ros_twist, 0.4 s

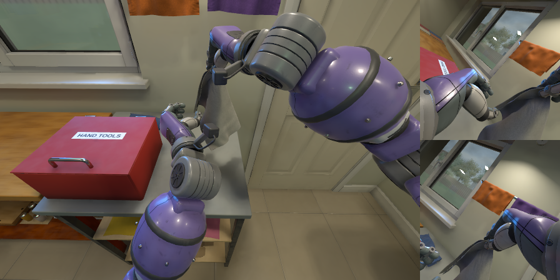R 577 -6 1212, 62 25 -74, 69 27 67, 0, tips 14 39 126, 21 52 126, 4 51 126, -12 47 122. L 541 57 1109, 93 -31 -17, -34 -92 -18, 33, tips 15 -23 124, 21 -71 125, 4 -71 125, -13 -71 121. Base. Head 0 42. Camera 161 0 1343, 74 0 -67, 0 -100 0

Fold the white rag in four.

right_twist: {linear: {x: 0.000, y: 0.000, z: 0.000}, angular: {x: 0.00, y: 0.00, z: 0.00}}
right_gripper: {position: 0.000}
right_thumb: {thumb_x: 0.000, thumb_y: 0.000, thumb_z: 0.000}
right_index: {index_x: 0.000, index_y: 0.000, index_z: 0.000}
right_middle: {middle_x: 0.000, middle_y: 0.000, middle_z: 0.000}
right_ring: {ring_x: 0.000, ring_y: 0.000, ring_z: 0.000}
left_twist: {linear: {x: 0.033, y: -0.022, z: -0.008}, angular: {x: 0.00, y: 0.00, z: 0.00}}
left_gripper: {position: 0.033}
left_thumb: {thumb_x: 0.000, thumb_y: 0.000, thumb_z: 0.000}
left_index: {index_x: 0.000, index_y: 0.000, index_z: 0.000}
left_middle: {middle_x: 0.000, middle_y: 0.000, middle_z: 0.000}
left_ring: {ring_x: 0.000, ring_y: 0.000, ring_z: 0.000}
cmd_vel: {linear: {x: 0.000, y: 0.000}, angular: {z: 0.000}}
head: {pan: 0.00, tilt: 0.00}
